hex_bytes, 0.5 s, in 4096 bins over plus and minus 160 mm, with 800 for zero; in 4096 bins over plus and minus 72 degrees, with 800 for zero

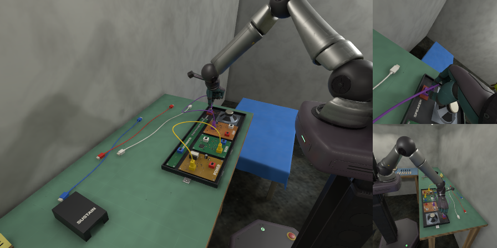R 147 493 991, 0 100 5, 44 -4 90, 4, tips 15 33 124, 16 59 126, 7 44 65, -10 42 58, -22 41 52. Base. Camera 557, 2 53 85, 100 -4 0

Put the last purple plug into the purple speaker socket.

7FC8028067FC804800FFF800800800800800800800800800800800800800800800800800800
